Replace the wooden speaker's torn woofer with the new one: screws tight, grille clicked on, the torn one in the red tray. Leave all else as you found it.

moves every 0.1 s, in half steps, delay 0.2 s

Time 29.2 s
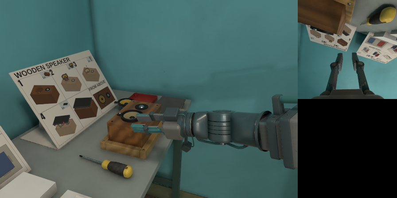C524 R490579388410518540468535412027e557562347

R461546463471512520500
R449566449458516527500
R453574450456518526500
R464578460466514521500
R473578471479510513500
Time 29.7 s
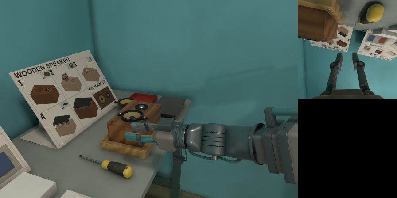C524 R486584384411516542462523410029e552568342

R484566485490504505500
R494550494
R499534498
R500522500
R500512500
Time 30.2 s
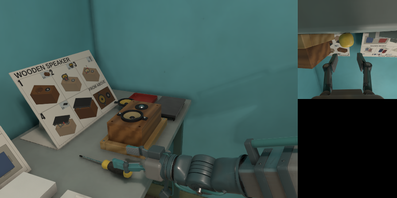C524 R479601376413513547453500412055e546582336

hold
hold
hold
R500524500
R499548502
R499554502
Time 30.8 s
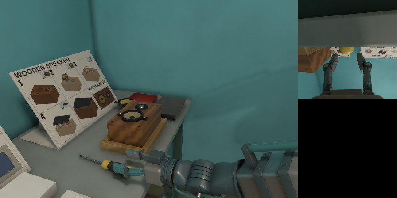C524 R479604376413514546453500412055e546584336

R499542502
R500522500
hold
hold
R500500500500502500460
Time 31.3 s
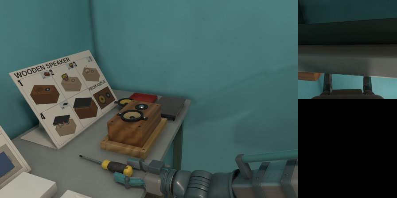C524 R479613377413514547453500412055e545592337

R500500500500502500460
R500500500500500500460
R500500500500500500460
R500500500500500500460
R500500500500500500490
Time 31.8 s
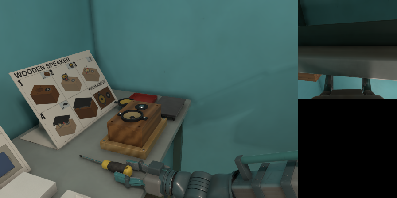C524 R479613376413514547453500412042e545592337

R500500500500500500490
R500500500500500500490
hold
hold
hold
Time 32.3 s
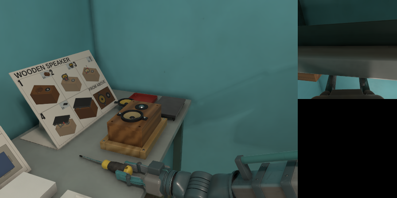C524 R479613376413514547453500412032e545592337

hold
R500482500
R499458504499498502500
R503428518503486511500
R508408534506474523500
R511400545504460526500
R513396548502450521500
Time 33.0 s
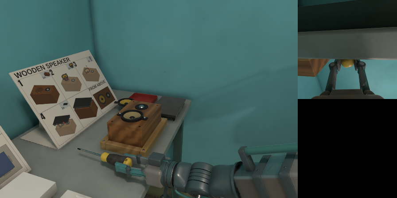C524 R479605378410510543456499410032e546587338

R515396548498444508500
R515396548496440493500
R515400548493442475500
R515408546493448460500
R516416545490458449500
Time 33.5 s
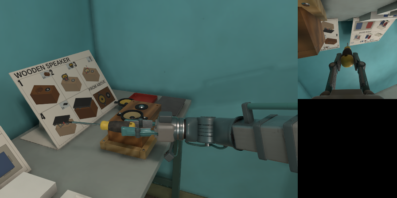C524 R482581389400503504495496400032e552574364

R516422543490468443500
R515428540492478437500
R515432540493488433500
R514434538492498431500
R514436538492506429500
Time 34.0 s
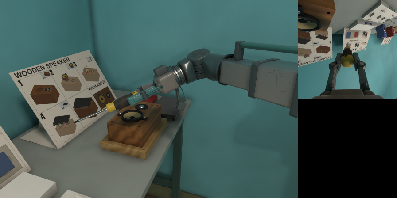C524 R485563399413543476520485403032e549541390

R514436536495514427500
R514436536497520428500
R514438536499528427500
R512438535501534427500
R512442535503542428500
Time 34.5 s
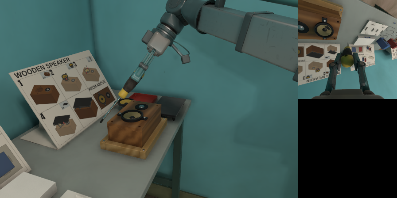C524 R488550406443579477504475403032e535509399

R511446533505548428500
R512462531508550433500
R510484530512548441500
R508506523511538457500
R504524514
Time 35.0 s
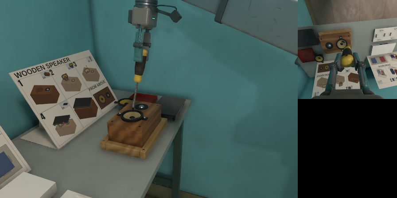C524 R492536415493599491457489410032e513488401

R503530505
R502528501501502498500
R500518500
hold
hold
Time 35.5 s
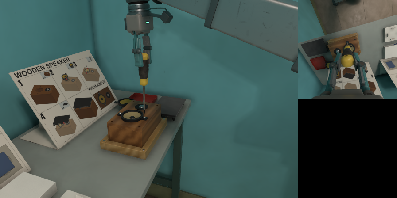C524 R493541417506600495444500417032e505490402

hold
R500508500500502500500
R500516500500506500500
R500522500
R500520500500496500500
R500514500500456500500
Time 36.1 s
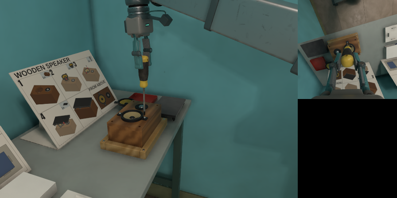C524 R493543417507600495444500417032e505492402

R501508498500410500500
R501504498500378500500
R501504498500366500500
R500504500498362499500
R500504500498362499500
